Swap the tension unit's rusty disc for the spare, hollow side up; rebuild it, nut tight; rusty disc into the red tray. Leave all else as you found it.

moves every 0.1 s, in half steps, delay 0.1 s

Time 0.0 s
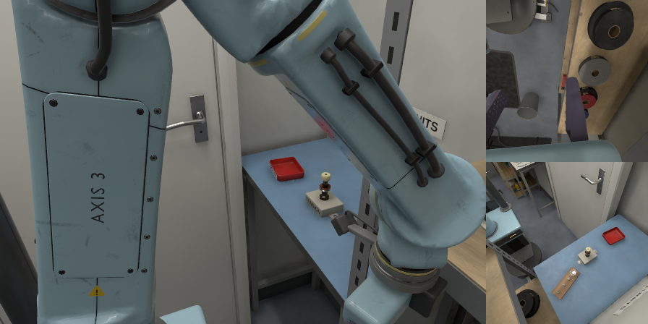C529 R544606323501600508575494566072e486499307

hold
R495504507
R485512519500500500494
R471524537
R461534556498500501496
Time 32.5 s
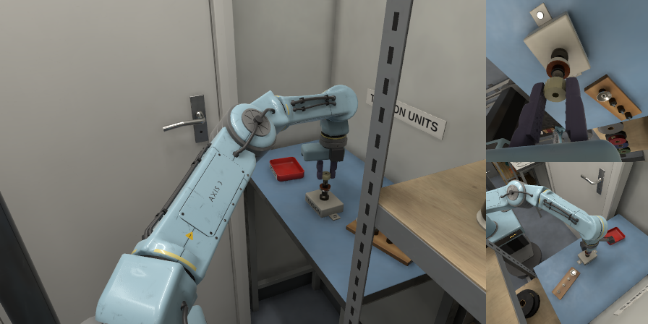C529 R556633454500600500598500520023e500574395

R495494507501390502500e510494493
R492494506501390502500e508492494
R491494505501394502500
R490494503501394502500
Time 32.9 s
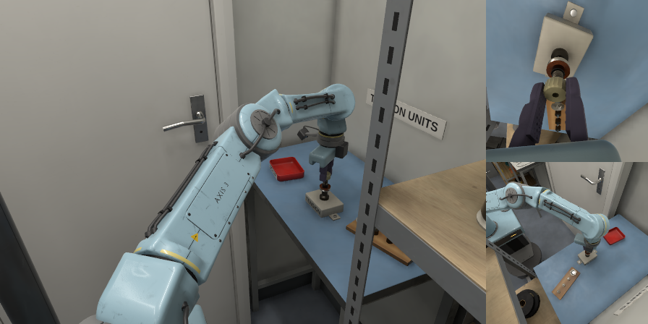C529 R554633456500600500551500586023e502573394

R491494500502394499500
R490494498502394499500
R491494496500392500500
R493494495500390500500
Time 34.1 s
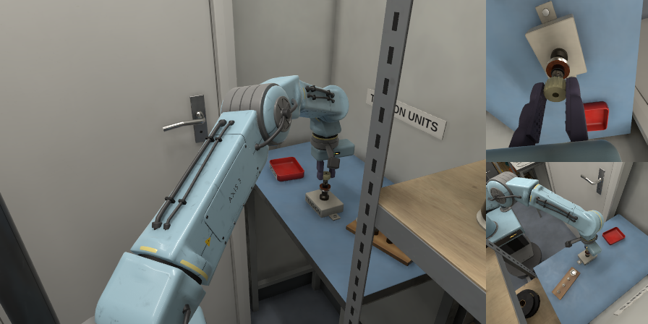C529 R550633453500600500407500464023e507560387

R508494494500396500500
R511494495500396500500
R510494497503396501500
R511494499503396501500
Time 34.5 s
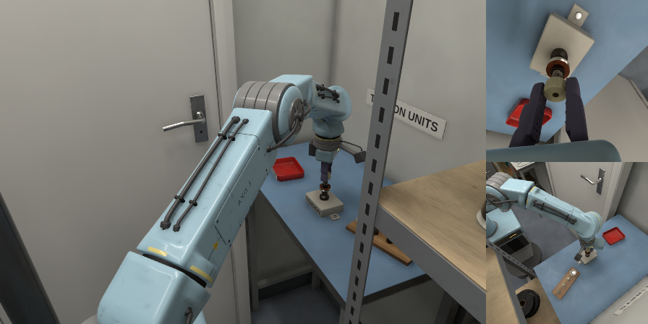C529 R552633451500600499462500408023e512559384

R512494501501404502500
R510494502501418502500
R505498502501446502500
R503502501500476500500
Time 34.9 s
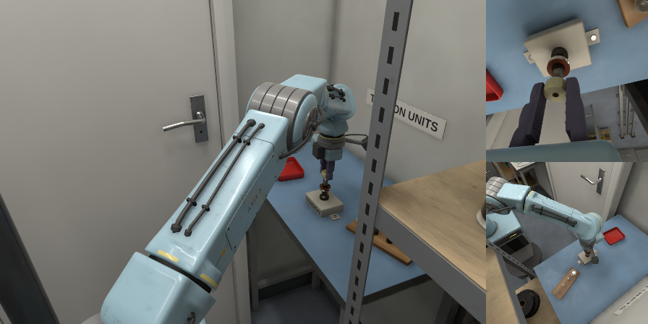C529 R554632451500600500531500405023e516560382

hold
hold
R500496500500500500500
R500490500
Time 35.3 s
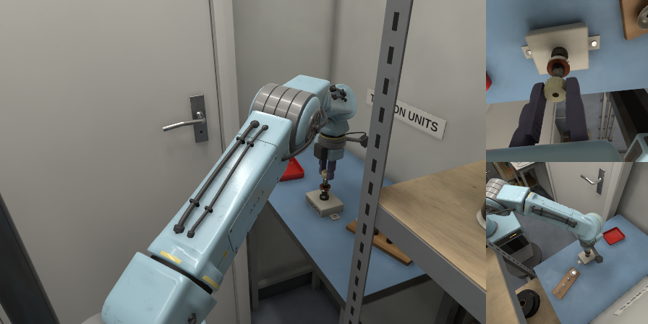C529 R554632451500600500541500409023e517560382

R500484500
R499484498500506500500
R495490498500544500500
R490496498500582500500
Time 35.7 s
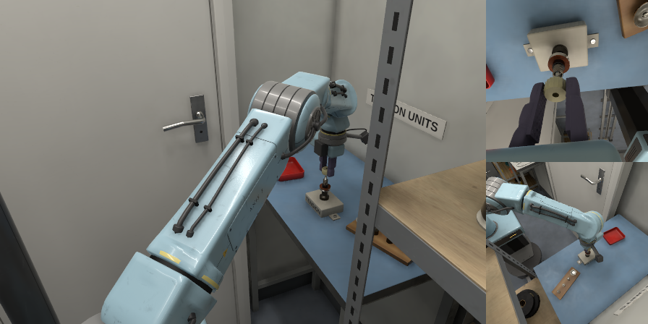C529 R554629451500600500540500408023e517559381

R489498501500600500500
R490498503498602501500
R490500503498602501500e474500515
R489500505499604498500
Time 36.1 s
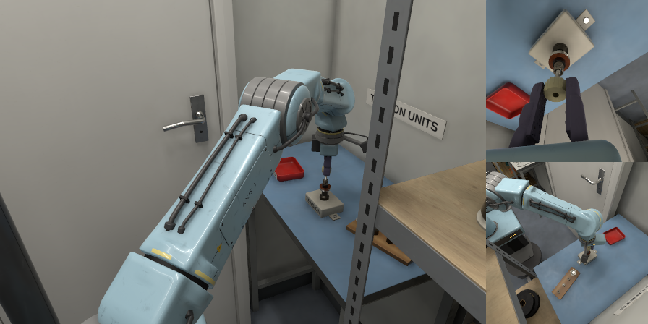C529 R553629451500600500471500404023e513557383

R492498506499608498500
R495500507500608500500
R496502509498608501500
R496500511498610501500
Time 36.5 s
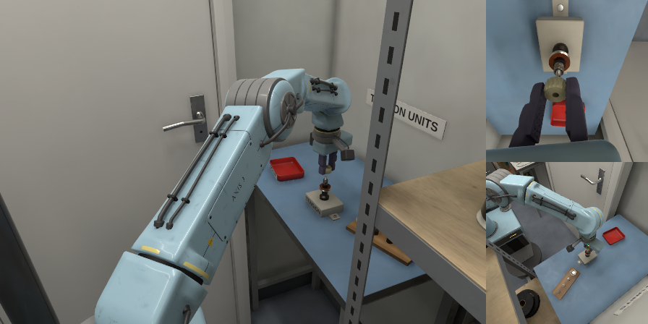C529 R551629452500600500412500453023e508558386

R499500512499608498500
R503502510499610498500
R503500510500608500500
R507500505498608501500
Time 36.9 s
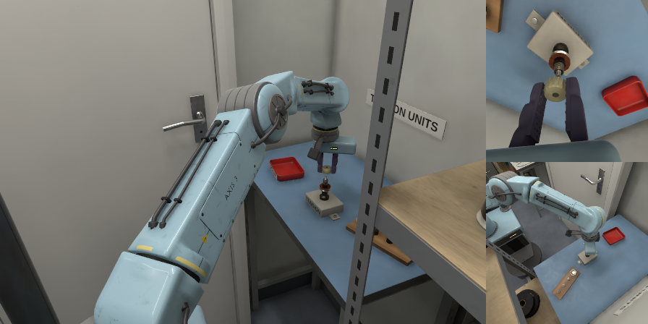C529 R550629455501600500406500534023e504561389

R508500503498608501500e491526513
R509502495500606500500
R512502487500608500500
R515502477500612500500
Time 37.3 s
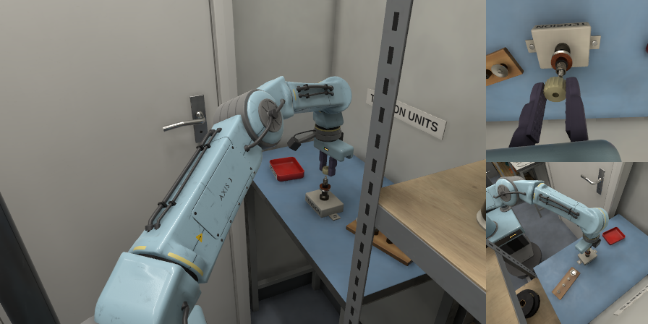C529 R552629455500600500460500591023e502566392

R513506469498610501500
R512508462498612501500
R513512455500614500500e470488506
R512518449500616500500e465494511
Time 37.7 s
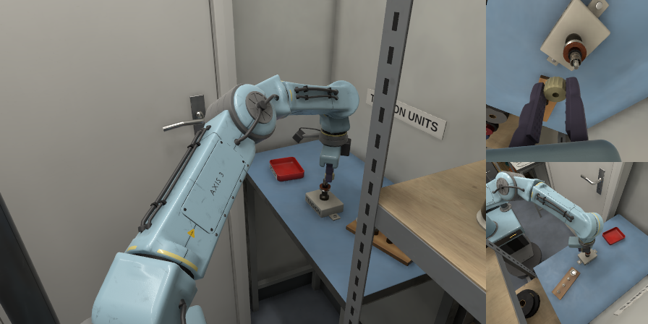C529 R555630449500600500542500591023e499563392

R511522447497614499500
R511528445497614499500
R508534445500614500500
R505536444500614500500
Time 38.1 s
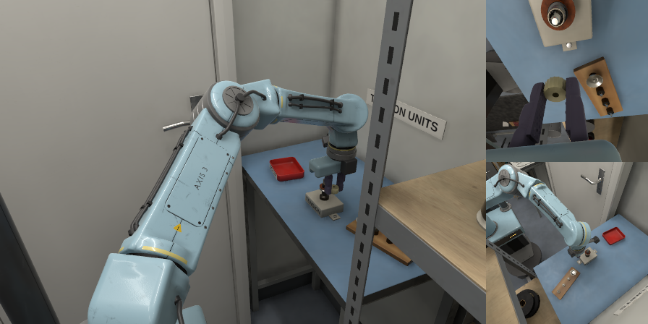C529 R558635437500600500596500527023e491563394

R503538445500610500500e470534520
R501538453497594499500
R500536460499572498500
R501534466500542500500
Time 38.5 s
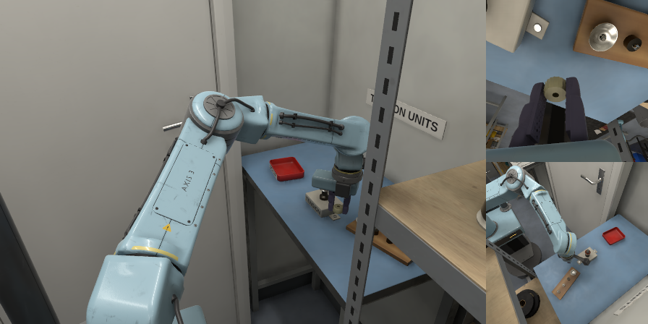C529 R558643426500600500586500450023e485569398

R502530472
R502522481
R499514489
R500506496
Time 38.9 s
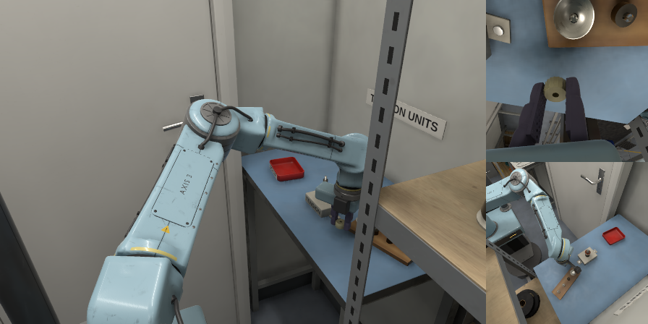C529 R559649420500600500576500435023e484572399

hold
R500500500500500500500
hold
R500502500
R500510500
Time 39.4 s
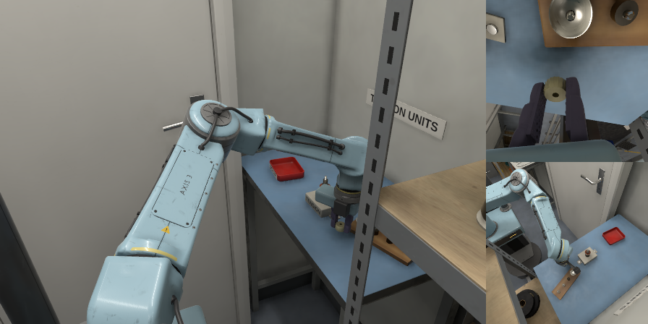C529 R559650419500600500576500435023e484573399

R500518500
R500522500
R500524500
R500520500
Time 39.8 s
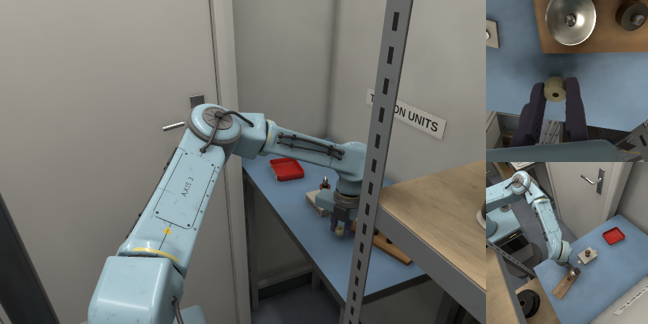C529 R559654419500600500576500435023e484575400

R500514500
R500508500
R500506500
hold
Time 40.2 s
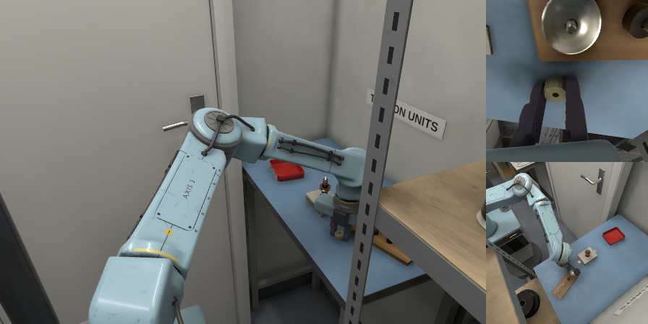C529 R559657419500600500576500435023e485577400

hold
R500502500500500500510
R500502500500500500509
hold
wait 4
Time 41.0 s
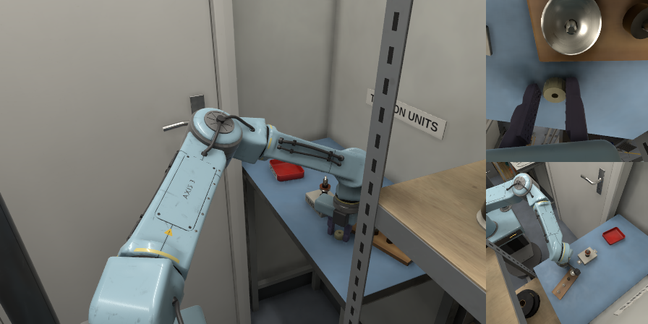C529 R559657419500600500576500435032e485577400

hold
R500498500
R502494499
R502484499
R502474499
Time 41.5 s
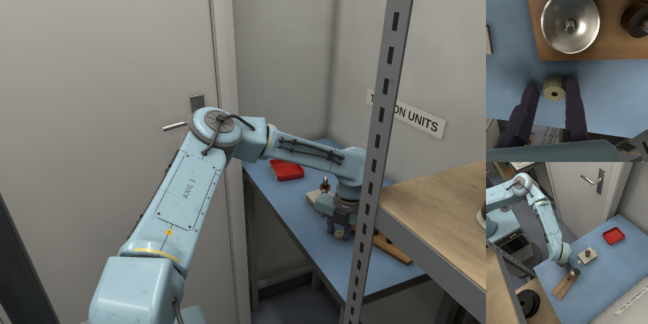C529 R559656419500600500576500435032e485577400

R499460503500500500489
R497444508
R494432523510500493500
R492428542521500480500e448460495
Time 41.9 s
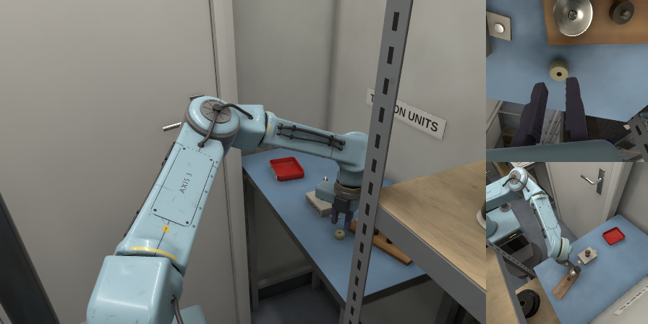C529 R559646420501600501576500435021e484571399

R487432558534500469500e428468498
R485434572542500463500e416474498
R482448581544500462500e419490498
R480466584542500463500e428510503
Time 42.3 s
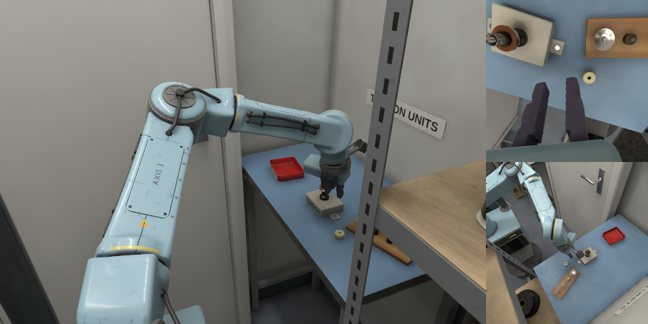C529 R556631434523593528576500435021e470563398

R484484571532500470500e443522506
R489492553525500478500e461524506
R493500530514500488500
R497502513506500495500
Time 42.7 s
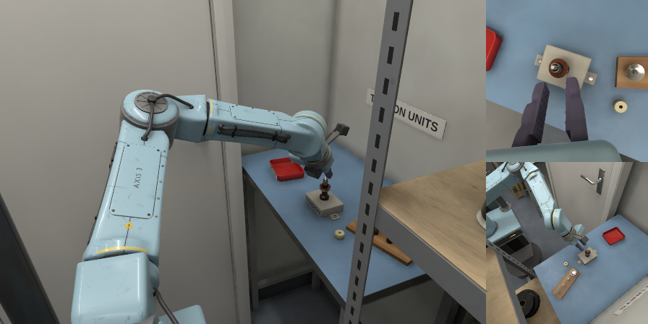C529 R552627448540579547576500435021e457566398

hold
hold
hold
R503510505
R505518511
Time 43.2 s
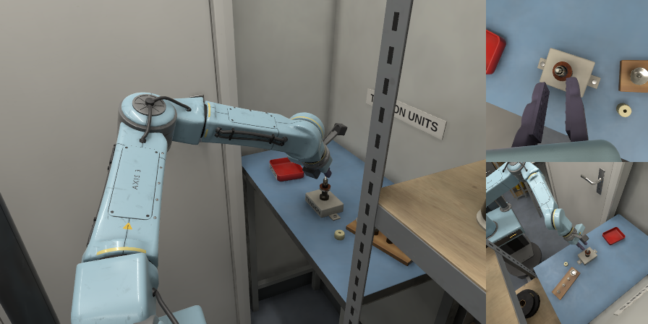C529 R552627449541578548576500435021e456568399

R510524515
R510526515
R509522513
R507516510
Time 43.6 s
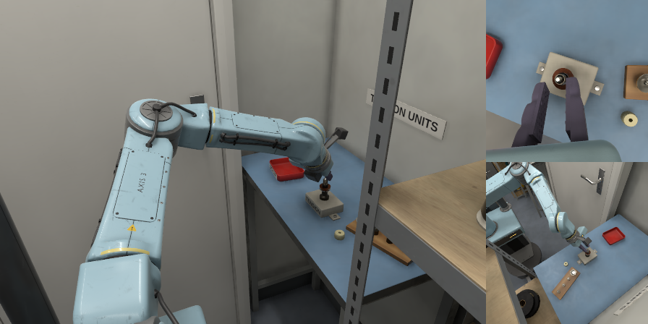C529 R554632452541578548576500435021e459572400

R505512509
R504512507
R503508505
hold
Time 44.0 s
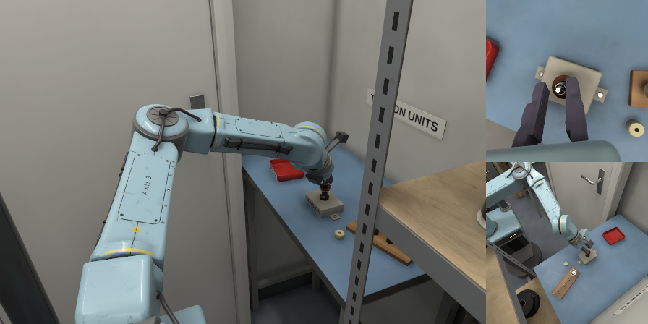C529 R555635454541578548576500435021e460574401

hold
R500500500500500500479
hold
hold
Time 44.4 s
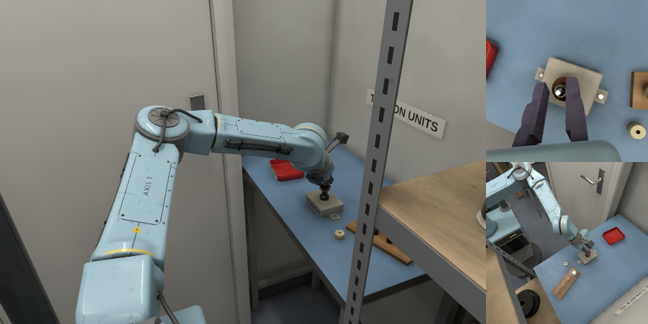C529 R555636454541578548576500435018e461575401

hold
hold
hold
hold
